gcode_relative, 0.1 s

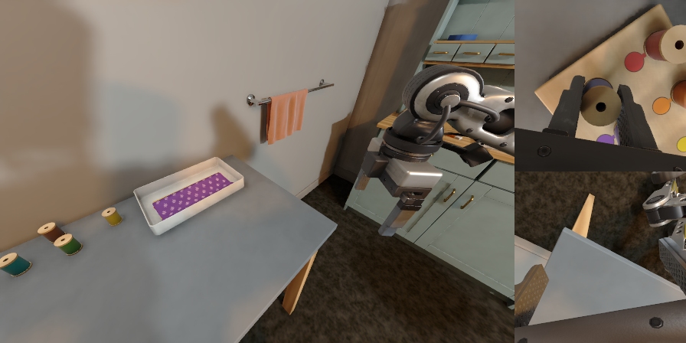R 330 -275 162, 0 0 -100, -97 23 0, 108. L 138 776 65, 5 27 -96, 99 -15 1, 30. Base. Camera 126 -12 423, 79 -11 -60, -14 -99 0

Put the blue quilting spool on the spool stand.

T2 G91 G1 X0.0 Y0.0 Z-2.4 A0.0 B0.0 C0.0 S26.6
